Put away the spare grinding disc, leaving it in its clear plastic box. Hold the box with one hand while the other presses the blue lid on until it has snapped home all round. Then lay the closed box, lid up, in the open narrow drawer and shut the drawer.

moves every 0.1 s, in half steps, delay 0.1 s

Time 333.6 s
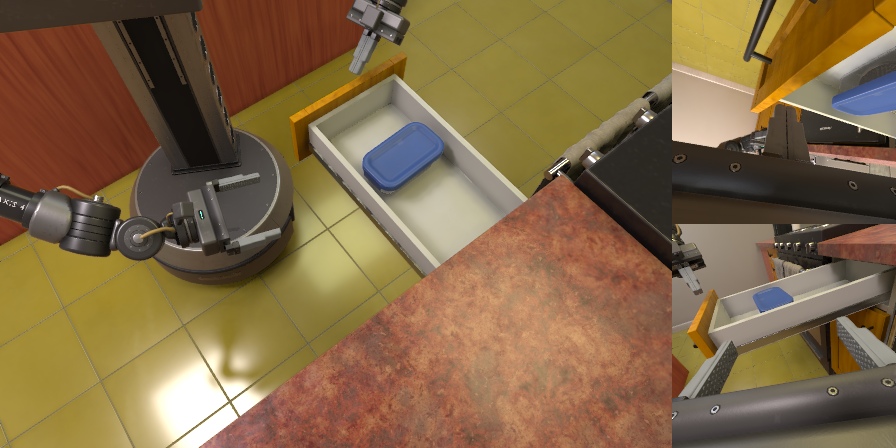C564 R467686352593514535536500407110e347647346 L506683428457569442581500441000e542572480

L454542560501482498500e518566506
L475550534503488500500e545594441
L491550516502492501500e554604408
L498548503502492501500e540602421
L500546500500492500500e524592450
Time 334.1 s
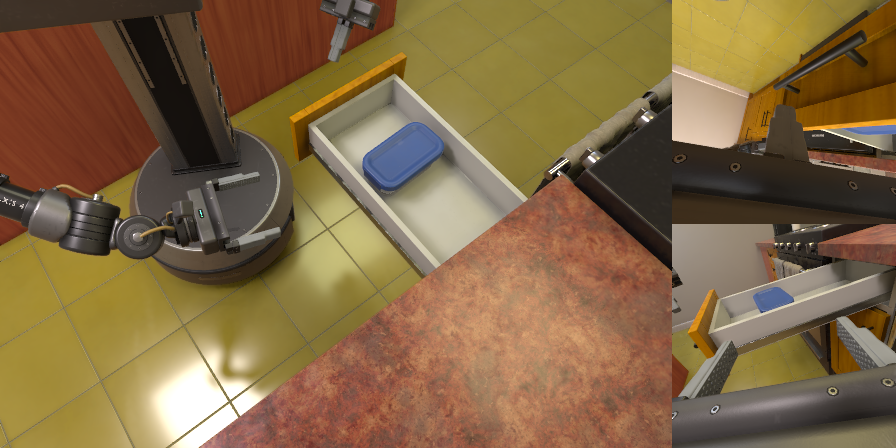C564 R467686352593514535535499407110e347647346 L496692441465570438587500451000e548588473

L498542503500492500500
L499556502501492498500
L503580500501488498500e498622462
L506580492501488498500e492604477
L509558487500490500500e491560496
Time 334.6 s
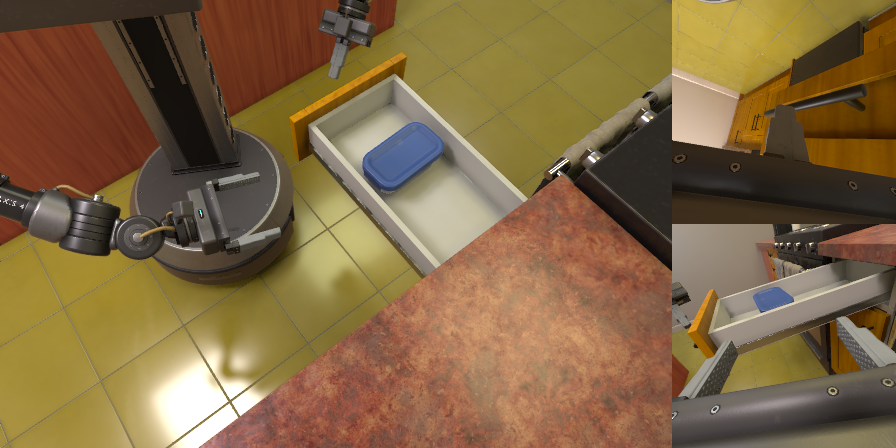C564 R467686352593514535536499407110e347647346 L497706441470570436591500458000e551613461

L514528481500494500500e497512500
L518510478e502484504
L525502469501496498500
L532500459501494498500
L547500438498490499500
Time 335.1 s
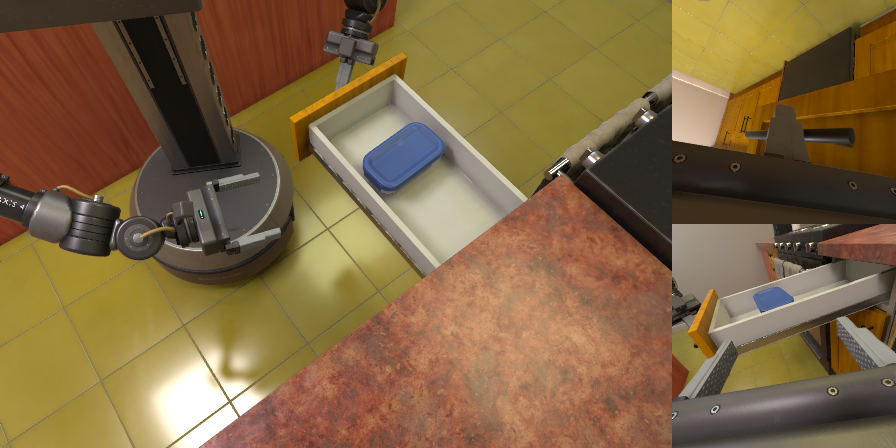C564 R467686352593514535536499407110e347647346 L500714437473571434593501463000e551618461

L561500419498486499500
L575498404498482499500
L579498397498482499500
L579498397497482500500
L578498399497482500500
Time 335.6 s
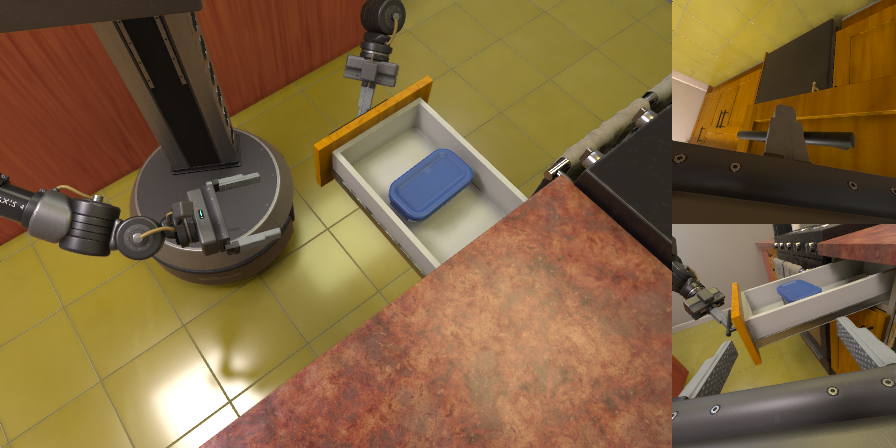C564 R467686352593514535535499407110e347647346 L514715417481570432596500474000e552609460

L577498400498482499500
L578498399498482499500
L579498401498482499500
L578498403497482500500
L578498403498482499500
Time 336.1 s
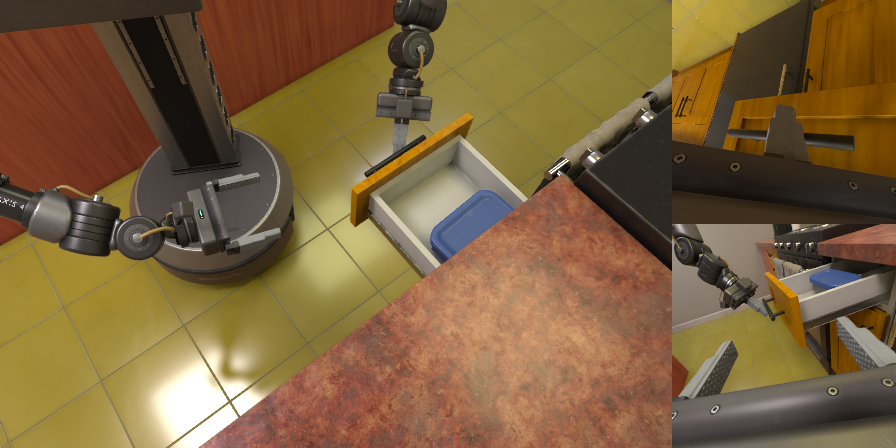C564 R467686352593514535535499407110e347647346 L532715392491570429599500488000e552607458

L578498403498482499500
L578498403498482499500
L578498403497482500500
L578498403498482499500
L576498405498482499500
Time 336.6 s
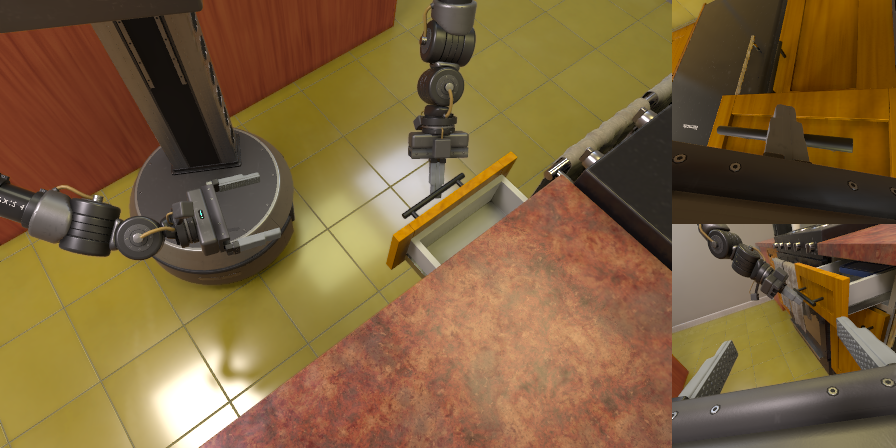C564 R467686352593514535535499407110e347647346 L550715368502569428600500503000e552613451

L570496410498484499500
L563496420498486499500
L550496438498488499500
L534496456498492499500
L522496474498494499500e498506476
